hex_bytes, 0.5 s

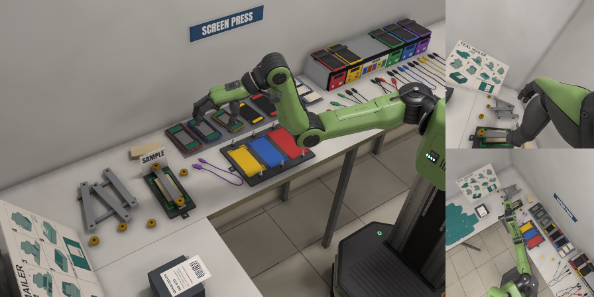R -30 800 915, -34 94 -8, -93 -35 -11, 73, tips 15 3 124, 24 91 126, 6 91 125, -10 40 67. Base. Camera 1128, 0 70 71, 100 1 0

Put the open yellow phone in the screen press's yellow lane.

37C7ECBAC4C96C19D23BF800800800800800800800800800800800800800800800
